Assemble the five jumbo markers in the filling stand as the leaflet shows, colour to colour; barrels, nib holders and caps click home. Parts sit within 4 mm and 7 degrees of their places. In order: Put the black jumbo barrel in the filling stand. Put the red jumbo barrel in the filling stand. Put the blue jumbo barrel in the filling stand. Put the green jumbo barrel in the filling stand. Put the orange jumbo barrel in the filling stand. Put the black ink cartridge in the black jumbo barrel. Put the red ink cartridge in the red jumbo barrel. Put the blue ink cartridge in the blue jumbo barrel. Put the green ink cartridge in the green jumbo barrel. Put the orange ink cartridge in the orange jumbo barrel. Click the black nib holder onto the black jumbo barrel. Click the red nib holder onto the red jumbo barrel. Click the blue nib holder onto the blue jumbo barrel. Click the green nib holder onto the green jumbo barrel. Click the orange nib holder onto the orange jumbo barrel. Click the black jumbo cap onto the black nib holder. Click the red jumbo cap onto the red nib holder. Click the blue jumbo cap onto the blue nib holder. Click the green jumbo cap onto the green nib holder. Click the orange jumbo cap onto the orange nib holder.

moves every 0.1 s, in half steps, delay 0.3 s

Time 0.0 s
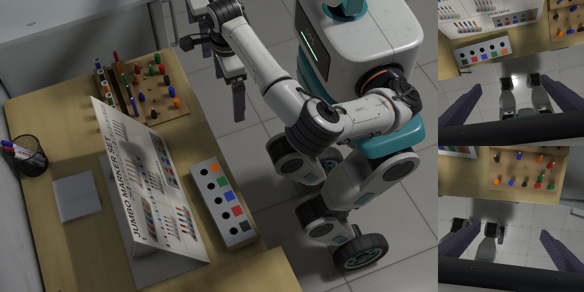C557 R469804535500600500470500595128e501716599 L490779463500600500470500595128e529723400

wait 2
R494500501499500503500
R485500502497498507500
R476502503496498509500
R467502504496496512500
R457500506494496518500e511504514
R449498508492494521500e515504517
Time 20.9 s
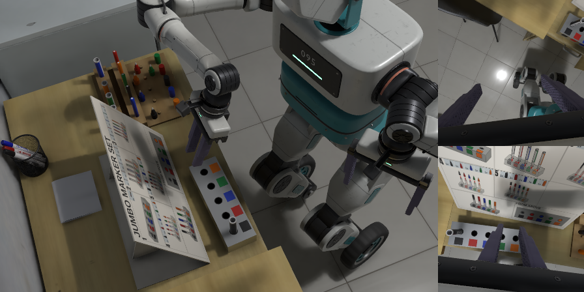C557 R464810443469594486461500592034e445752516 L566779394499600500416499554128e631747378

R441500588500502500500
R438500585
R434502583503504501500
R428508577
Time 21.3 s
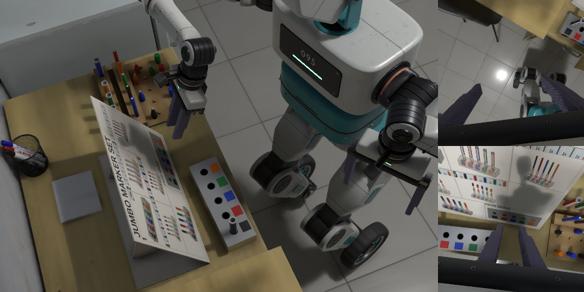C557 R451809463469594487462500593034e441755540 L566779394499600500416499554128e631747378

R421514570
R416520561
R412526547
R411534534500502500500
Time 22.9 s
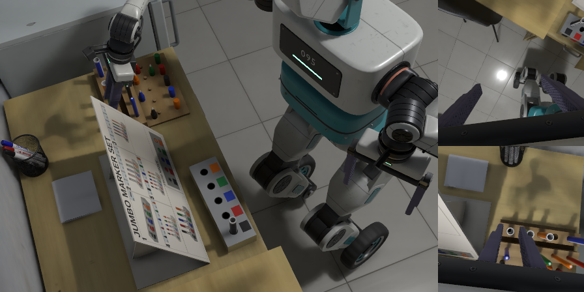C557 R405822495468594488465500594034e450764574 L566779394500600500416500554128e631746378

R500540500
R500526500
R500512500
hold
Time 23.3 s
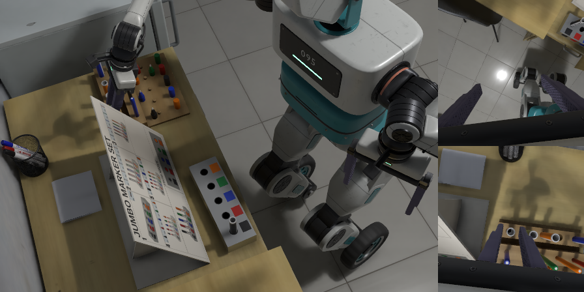C557 R405830495468594489466499594034e450766574 L566779394500600500416500554128e631746378

hold
R500500500500500500466
hold
hold
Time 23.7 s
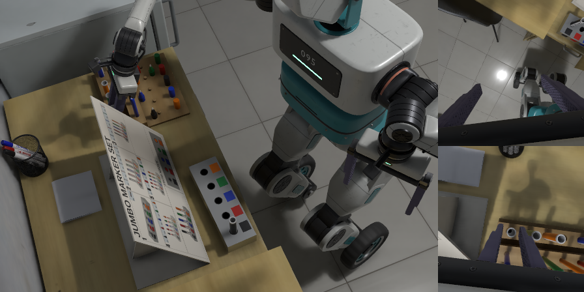C557 R405834495468594489466499594034e450767574 L566779394500600500416500554128e631746378

hold
hold
hold
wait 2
R500486500
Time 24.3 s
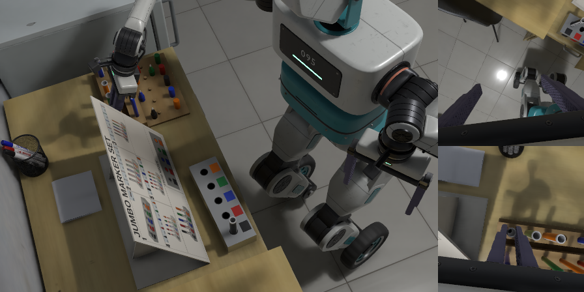C557 R405834495468594489466499594017e450767574 L566779394500600500416500554128e631746378

R502470499
R504444500e498480501
R511424498e502474499
R536420494
R561426488
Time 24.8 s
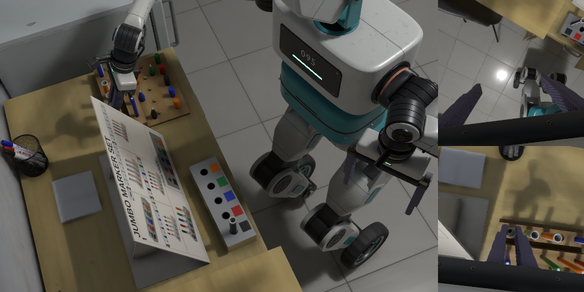C557 R405829495468594489466500594017e450766574 L566779394500600500416500554128e631746378

R581442483500498500500
R591460477
R591476461
R589488445501498497500
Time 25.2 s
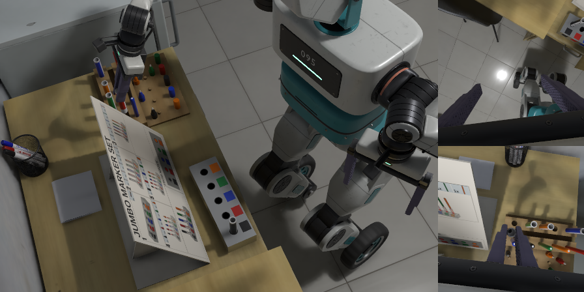C557 R418811493467594488465500594017e450761574 L566779394500600500416500554128e631747378

R582498431e472482423
R575504423e474480408
R570508419499498498500
R565512415
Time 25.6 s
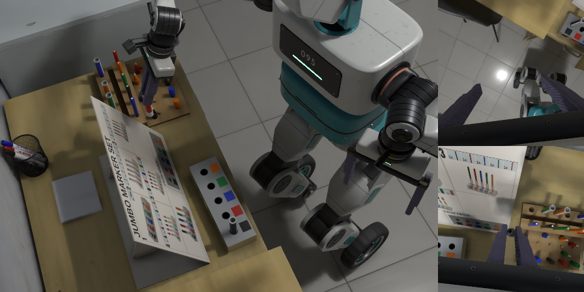C557 R437807481468594488464499593017e445757562 L566779394500600500416500554128e631746378

R561514413
R559514412498498501500
R559512412498496501500
R559514412
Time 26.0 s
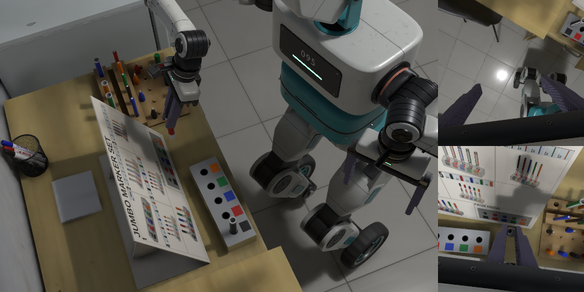C557 R450809465468594488463499593017e441755544 L566779394500600500416500554128e631746378

R559514412
R560514414
R560514414497496499500
R557514413
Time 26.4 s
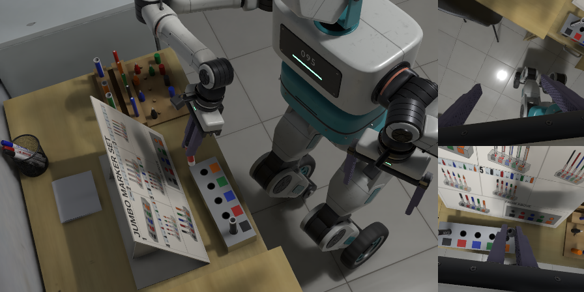C557 R465813443468594488462499593017e445755513 L566779394500600500416500554128e631746378

R553514418
R548514428
R533514451
R518512472
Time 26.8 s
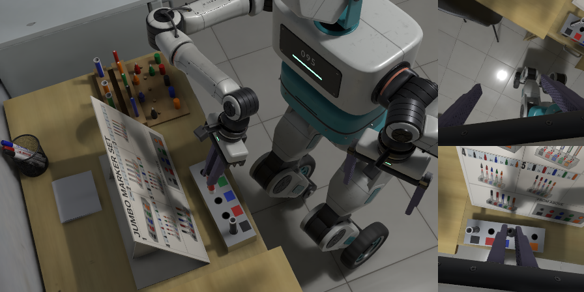C557 R476816426468594487461499592017e452756498 L566779394500600500416500554128e631746378

R507506489500498500500
R501502497
hold
hold
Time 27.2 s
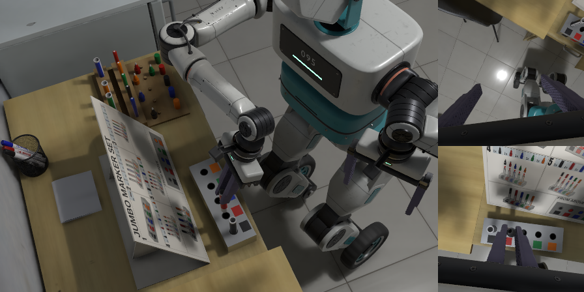C557 R483818416468594487461500592017e460757487 L566779394500600500416500554128e631746378

R501512502
R501522502498500501500
R501528502
R500528500
R500524500
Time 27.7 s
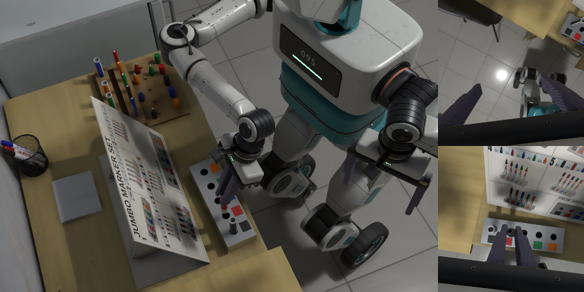C557 R483820416468594487460499592017e460758486 L566779394500600500416500554128e631747378

R500520500
R502520499
R500522500
R498530501
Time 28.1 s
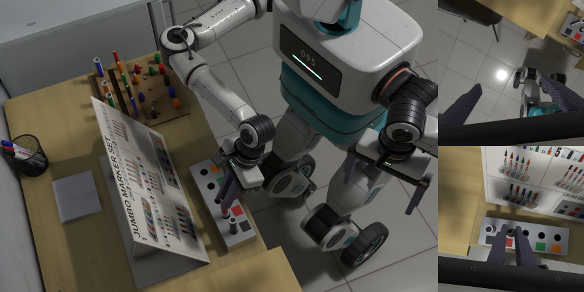C557 R483825416468594486460500592017e460760486 L566779394500600500416500554128e631747378

R500524500
R498528501
R497530499
R496536500
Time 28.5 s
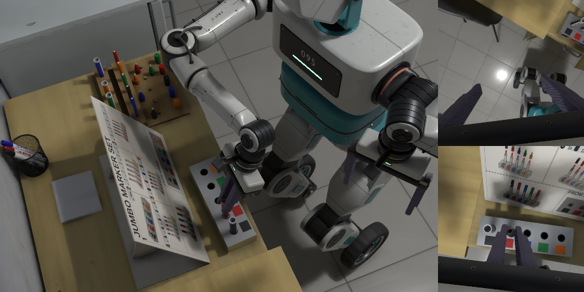C557 R483830416468594486460500592017e460763486 L566779394500600500416500554128e631747378

R496540500
R496528500
hold
hold
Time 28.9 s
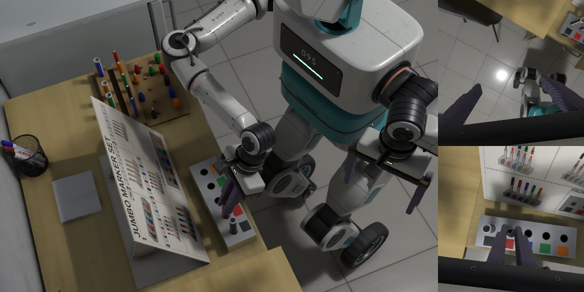C557 R483834416468594486460500592017e460765486 L567779395499600500416500554128e631747378

R498514501
R498506501
R498500501
R500496500
hold
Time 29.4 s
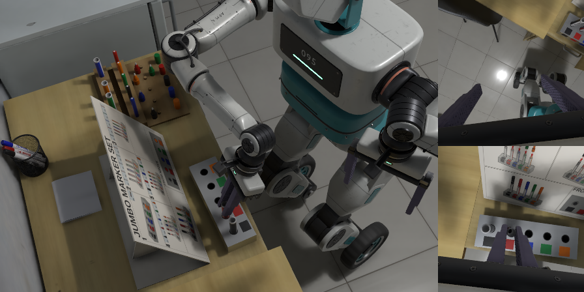C557 R483834416468594486460500592017e460765486 L566779394500600500416500554128e631747378

hold
R500494500500500500517
hold
hold
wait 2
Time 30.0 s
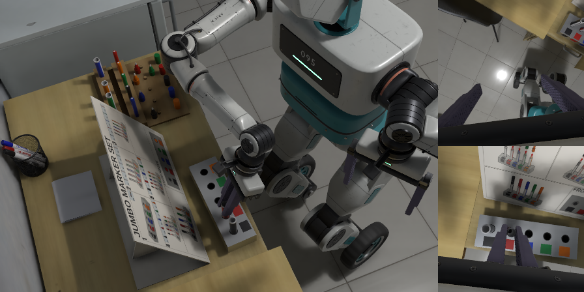C557 R483834416468594486460500592017e460765486 L566779394500600500416500554128e631747378

hold
R500496500
R500482500
R497458502
R494432506
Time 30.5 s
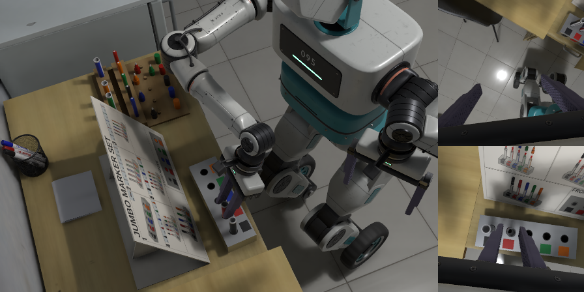C557 R483833416468594486460500592034e460764486 L566779394500600500416500554128e631747378

R485420521
R468424543
R452448563
R439478577502502499500
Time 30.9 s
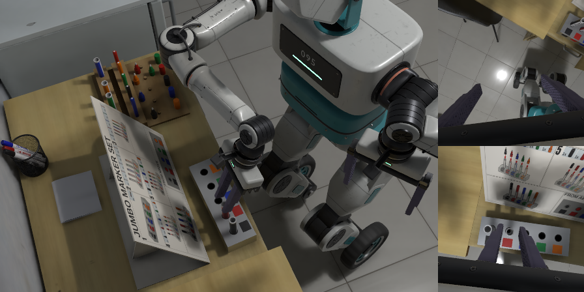C557 R482821417468594486460500592034e458757489 L566779394500600500416500554128e631747378

R435498585
R433506586500502500500
R435508585
R435508585503502501500
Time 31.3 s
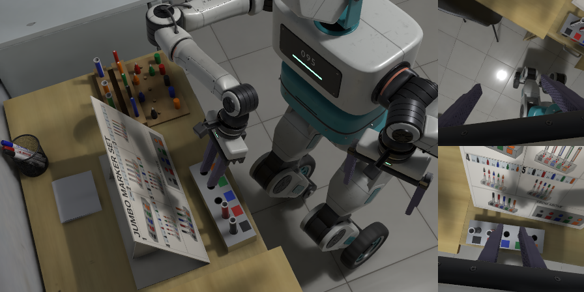C557 R472812430468594486460501592034e451753501 L566779394499600500416499554128e631747378

R433508586
R433508586502502499500
R435506585
R435506585
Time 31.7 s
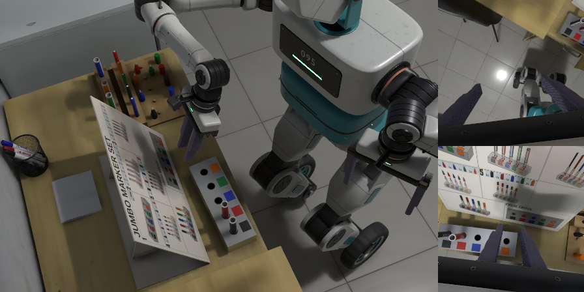C557 R458813449468594486461501592034e442755524 L566779394499600500416499554128e631747378

R435506585501502502500
R435508585
R435508585502502499500
R435506585
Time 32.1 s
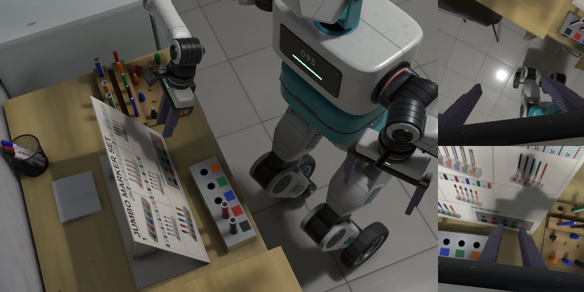C557 R441815471468594486462501592034e443759555 L566779394499600500416499554128e631747378

R433506586
R433506586501502502500
R435506585
R435506585
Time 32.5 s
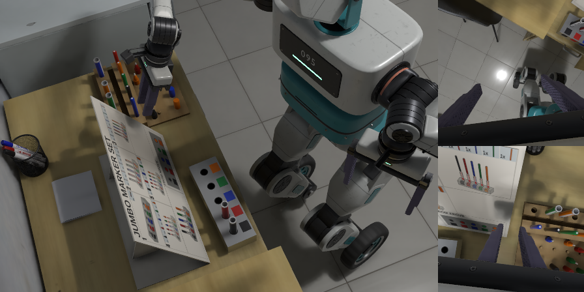C557 R429816488469594486463501593034e448761571 L566779394499600500416499554128e631747378

R435508585500502500500
R435508585
R432506584503502501500
R435506585
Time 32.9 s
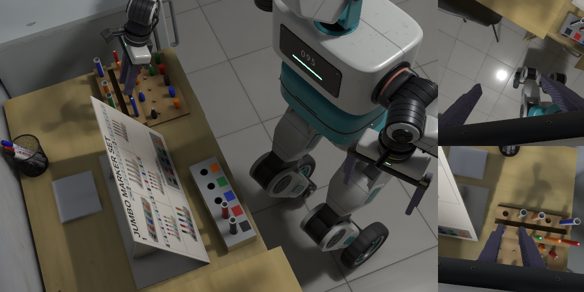C557 R414818507468594487463501593034e458763587 L566779394499600500416499554128e631747378

R437508581501502502500
R441508576
R455508561
R469510538
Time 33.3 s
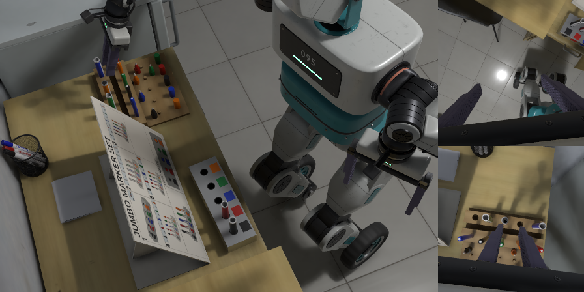C557 R399820526469594488464500593034e465764594 L566779394500600500416500554128e631747378

R484508519
hold
hold
R500500500
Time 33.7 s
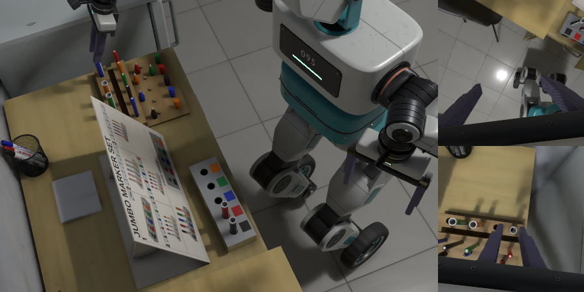C557 R389822540468594488465500594034e468764597 L566779394500600500416500554128e631747378

hold
R500506500
R499518498
R499534498
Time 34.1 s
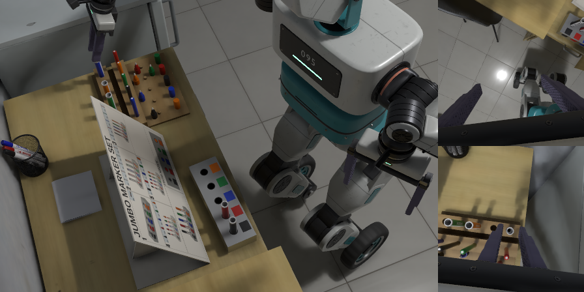C557 R388822540468594488465500594034e468764597 L566779394500600500416500554128e631747378

R499546498
R499546498
R499532498
R500520500
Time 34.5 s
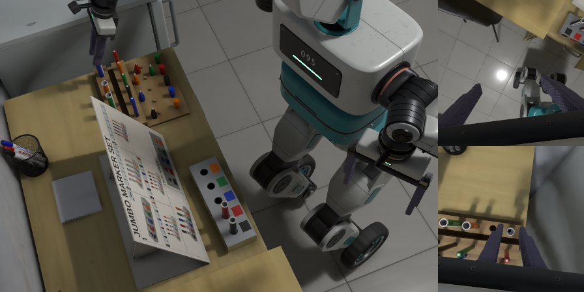C557 R388829540468594488465500594034e468764596 L566779394500600500416500554128e631747378

hold
hold
R500498500499500498466
hold
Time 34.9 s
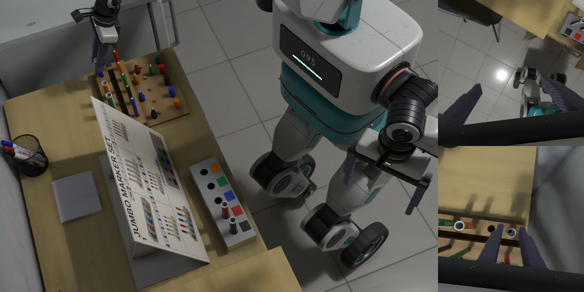C557 R388834540468594488465500594034e467765596 L566779394500600500416500554128e631747378

R500500500500500500500
hold
hold
hold
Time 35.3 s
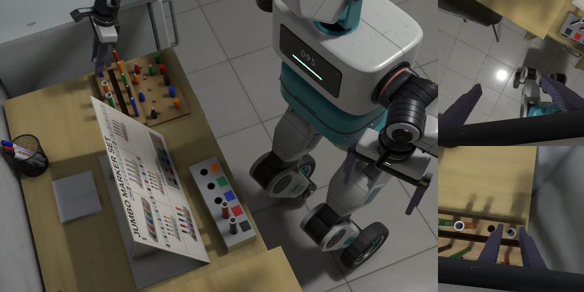C557 R388834540468594488465500594017e467765596 L566779394500600500416500554128e631747378

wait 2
R500488500
R500472500
R501446497
R503426493
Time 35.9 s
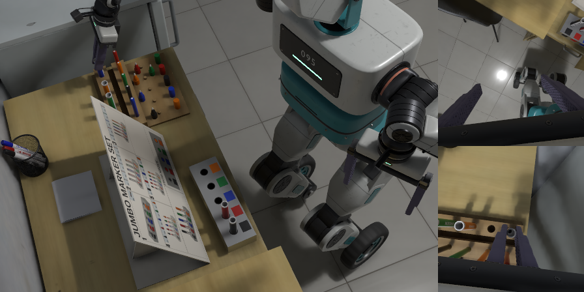C557 R388834540468594488465500594017e467765596 L566779394500600500416500554128e631747378

R515414482
R527414467
R543434448
R554456431
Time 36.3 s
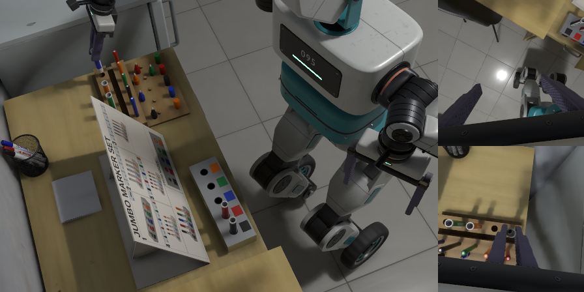C557 R389820539468594488465500594017e467764596 L566779394500600500416500554128e631747378

R561474423500498500500
R563484419
R565488418
R565492418
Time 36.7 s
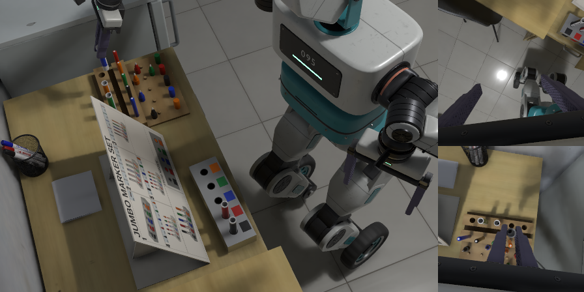C557 R401806524467594488465500594017e463763592 L566779394500600500416500554128e631747378

R565496418499498498500e464490454 Le500500500
R565498418
R566500420
R566504420499498498500
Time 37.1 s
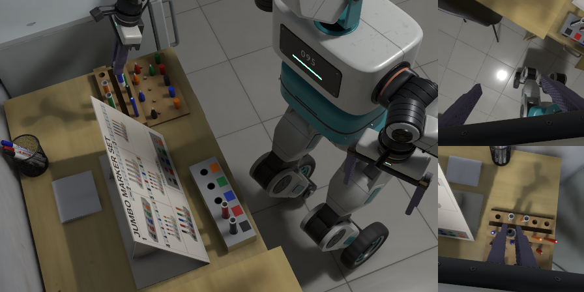C557 R415805505468594488464500593017e456762583 L566779394500600500416500554128e631746378

R563508419
R563510419500498500500
R566512420500498500500e472490412
R566514420
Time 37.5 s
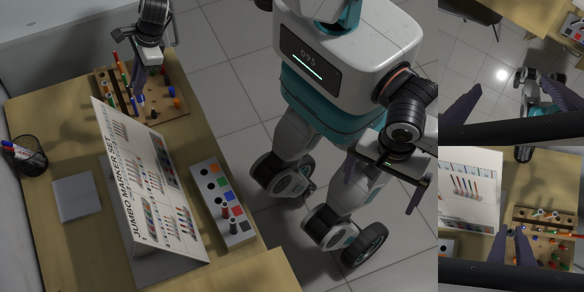C557 R429805487468594487463500593017e447761568 L566779394500600500416500554128e631746378

R564516421499498498500
R564518421
R564516421
R565514418498498501500
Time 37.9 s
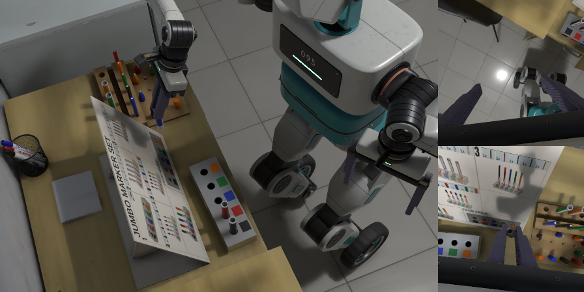C557 R442808471468594487463500593017e442760553 L566779394500600500416500554128e631747378

R565516418e513474403
R564516421499498498500e521470407
R564514421499496498500e527492406
R564516421
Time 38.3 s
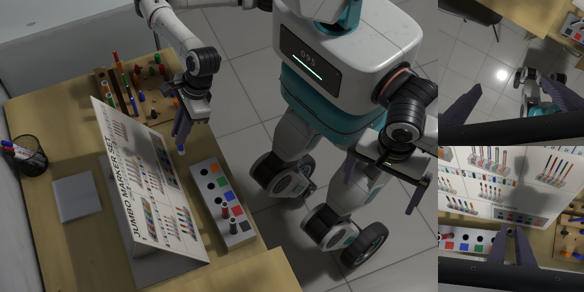C557 R458812451468594487462499592017e442758524 L566779394500600500416500554128e631746378

R558516427
R551516438
R537514456
R519512474
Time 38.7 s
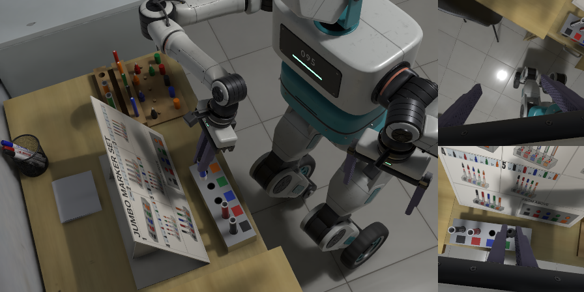C557 R472815434468594487460499592017e449757503 L566779394500600500416500554128e631746378

R507508489
hold
hold
hold
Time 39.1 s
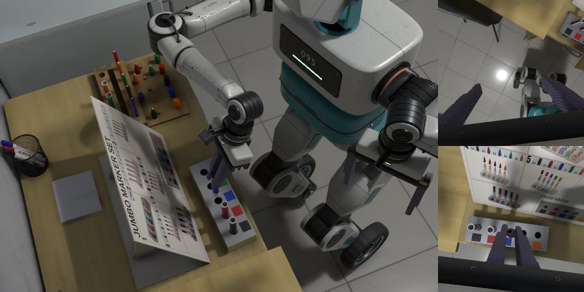C557 R477818427469594487460500592017e453758496 L566779394500600500416500554128e631747378

R503510501
R504522502498500501500
R504530502
R501530502
R500524500
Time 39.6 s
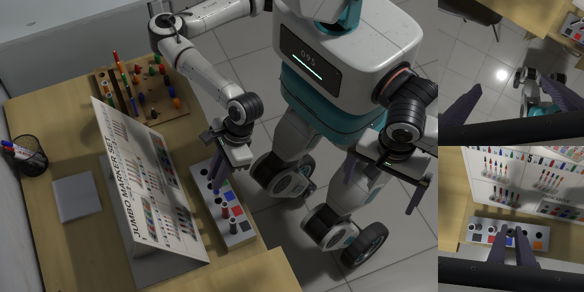C557 R478820427469594486460500592017e453759496 L566779394500600500416500554128e631747378

R500520500
R500522500
R500522500
R500522500
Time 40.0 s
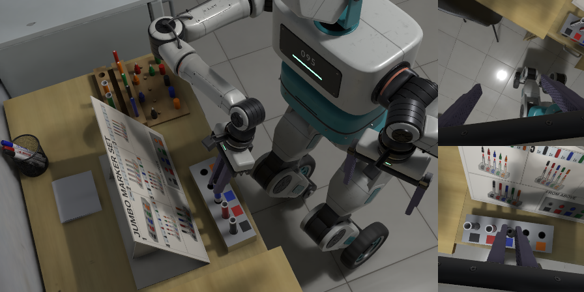C557 R478825427468594486460500592017e453762496 L566779394500600500416500554128e631747378

R500524500
R500530500
R500532500
R497536499
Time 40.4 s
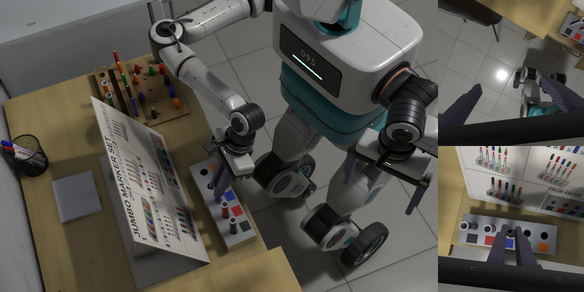C557 R478830427468594486460500592017e453764496 L566779394499600500416500554128e631747378

R496540500
hold
hold
hold
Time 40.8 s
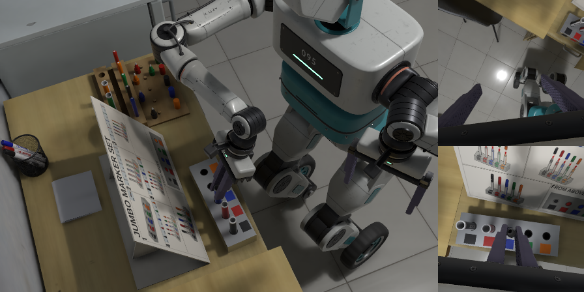C557 R478834427468593486460500592017e453766496 L567779395499600500416500554128e631747378

R498514501
R500504500
R500500500
R500496500
R500494500
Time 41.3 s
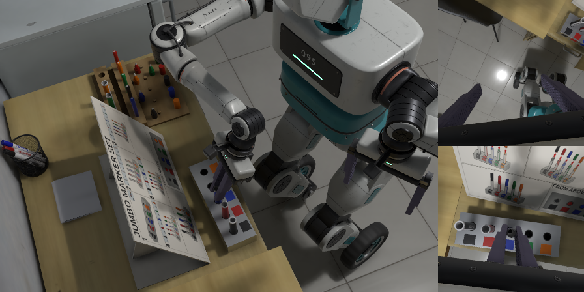C557 R478834427468594486460500592017e453766496 L566779394500600500416500554128e631747378

hold
hold
R500500500
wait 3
R500500500500500500517
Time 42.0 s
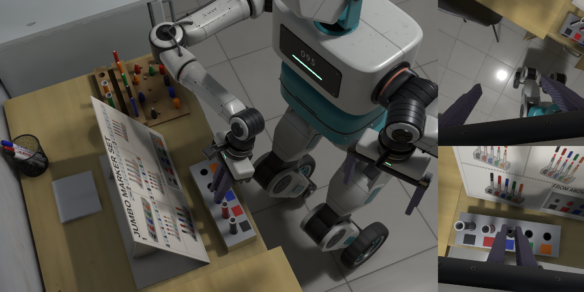C557 R478834427468594486460500592017e453766496 L566779394500600500416500554128e631746378

hold
hold
hold
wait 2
R501494502
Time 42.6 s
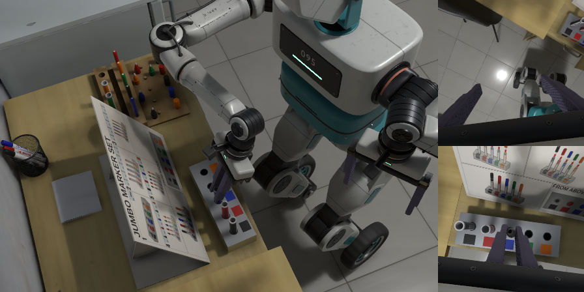C557 R478834427468594486460500592034e453766496 L566779394500600500416500554128e631747378

R501482502
R500462500
R497438502
R490426513
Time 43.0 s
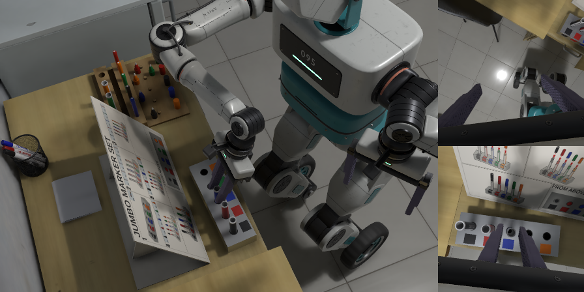C557 R478833427468594486460500592034e453766496 L566779394500600500416500554128e631747378

R473424533
R457438552
R445468567
R437494577503502501500
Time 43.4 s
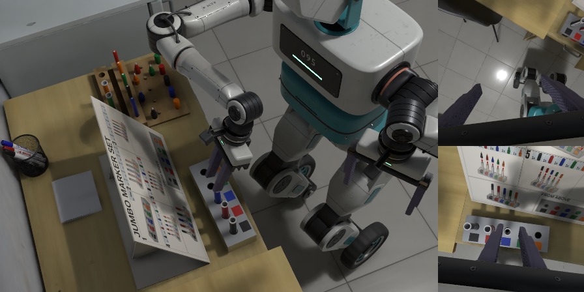C557 R475817431468594486460501592034e451757500 L566779394500600500416500554128e631747378

R434506580
R436510579500502500500
R436510579500502500500
R436510579
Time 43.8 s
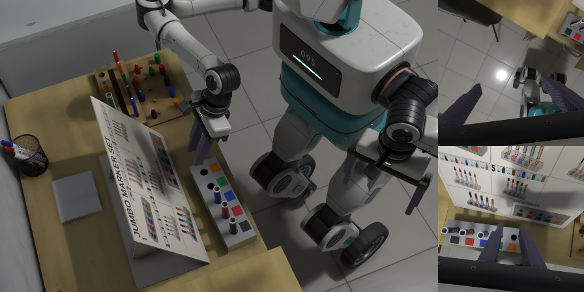C557 R464813445468594486460500592034e445755514 L566779394499600500416499554128e631747378

R434510580502502499500
R434508580
R436508579503502501500
R436510579
